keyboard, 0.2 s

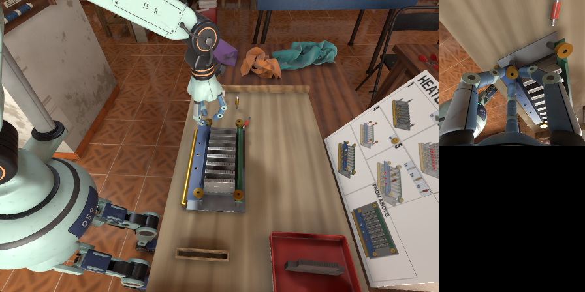R -51 463 500, 1 100 0, 49 0 -87, 29, tips 0 -22 147, 20 11 146, -19 11 146. Base. Camera 566, -3 77 64, 100 3 0

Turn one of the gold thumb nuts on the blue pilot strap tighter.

> f1 w1
